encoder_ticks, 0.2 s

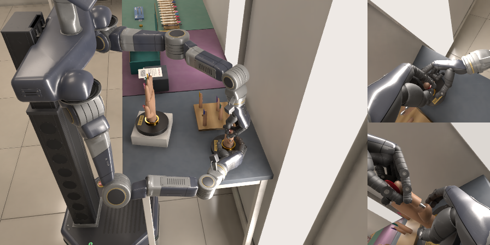R joints 50 31 -61 64 120 -52 -11, 567 -97 80, -3 100 -6, 100 3 0, 55, tips 15 11 124, 24 82 126, 6 82 125, -10 41 66, -21 39 59. L joints -20 92 -87 28 84 -87 29, 549 -122 161, -46 18 -87, -83 27 50, 0, tips 17 -49 121, 27 -59 127, 4 -31 115, -10 -43 56, -22 -42 51. Torso joints 552. Base. Camera 370 -1003 1046, 2 73 -69, 100 -2 0
2617,2396,1349,2779,3418,1461,1920,55,15,11,124,24,82,126,6,82,125,-10,41,66,-21,39,59,1817,3097,1055,2367,3003,1055,2383,0,17,-49,121,27,-59,127,4,-31,115,-10,-43,56,-22,-42,51,552,0,0,2048

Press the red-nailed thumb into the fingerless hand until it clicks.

2616,2396,1349,2779,3418,1461,1920,55,15,11,124,24,82,126,6,82,125,-10,41,66,-21,39,59,1818,3097,1054,2369,3002,1055,2384,0,17,-53,119,22,-45,123,5,-41,121,-10,-42,56,-21,-41,51,552,0,0,2048
